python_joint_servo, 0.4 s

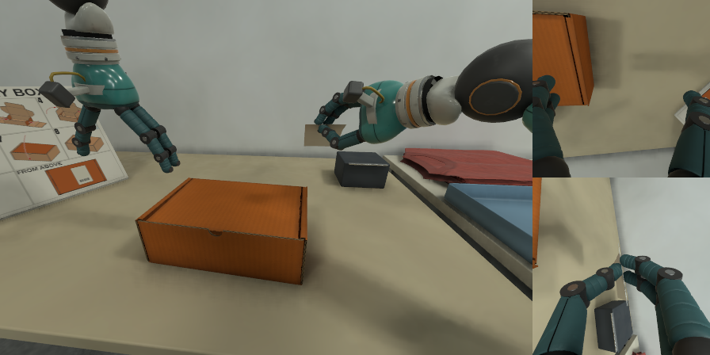R joints 41 42 -26 109 32 -41 43, 614 -113 199, 81 50 -32, 44 -15 88, 0, tips 0 -6 145, 12 6 146, -12 8 146. L joints 126 53 -134 88 -60 49 120, 554 245 155, 12 6 -99, 18 98 8, 126, tips 0 85 139, 12 -84 141, -12 -84 140. Torso joints 470. Base. Head 0 24. Camera 200 0 274, 91 0 -41, 0 -100 0
right.servo_j([0.724, 0.732, -0.457, 1.896, 0.556, -0.724, 0.746])
right.gripper.move(0.000)
right.move_thumb(0.000, -0.006, 0.145)
right.move_index(0.012, 0.006, 0.146)
right.move_middle(-0.012, 0.008, 0.146)
left.servo_j([2.201, 0.919, -2.340, 1.540, -1.049, 0.864, 2.086])
left.gripper.move(0.126)
left.move_thumb(0.000, 0.085, 0.139)
left.move_index(0.012, -0.084, 0.141)
left.move_middle(-0.012, -0.084, 0.140)
torso.move(0.470)
base.move(0.000, 0.000, 0.000)
head.move(0.001, 0.418)

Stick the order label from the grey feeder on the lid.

right.servo_j([0.650, 0.451, -0.517, 2.101, 0.164, -0.994, 0.906])
right.move_thumb(0.000, 0.003, 0.140)
right.move_index(0.012, -0.001, 0.143)
right.move_middle(-0.012, 0.002, 0.143)
left.servo_j([2.204, 0.920, -2.340, 1.542, -1.050, 0.864, 2.087])
left.move_thumb(0.000, 0.085, 0.140)
left.move_index(0.012, -0.085, 0.140)
left.move_middle(-0.012, -0.083, 0.140)
head.move(0.001, 0.419)
